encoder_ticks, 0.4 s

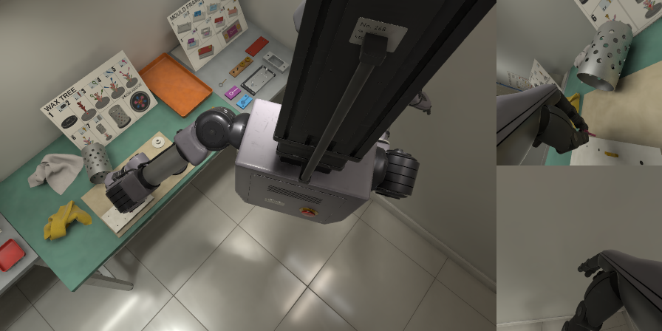R joints 23 9 79 -22 -77 55, 584 -423 273, 6 -1 -100, 56 -83 4, 96, tips 15 -12 123, 26 105 124, 5 106 125, -16 106 122, -40 102 103. L joints -50 41 80 2 -67 116, -44 661 89, -39 3 -92, 19 -98 -11, 0, tips 14 -36 125, 21 -49 125, 5 -43 66, -12 -41 59, -27 -39 54. Torso joints 694. Base. Camera -347 65 1432, 39 7 -92, 27 -96 4
2311,2148,2946,1793,1175,2679,96,15,-12,123,26,105,124,5,106,125,-16,106,122,-40,102,103,1481,2513,2963,2069,1289,3372,0,14,-36,125,21,-49,125,5,-43,66,-12,-41,59,-27,-39,54,694,0,0,2048

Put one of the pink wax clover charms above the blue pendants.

2311,2148,2946,1794,1175,2679,96,15,-12,123,26,105,124,5,106,125,-16,106,122,-40,102,103,1607,2572,3026,2314,1122,3246,0,16,-42,123,21,-47,123,5,-43,66,-11,-41,59,-27,-39,54,694,0,0,2048
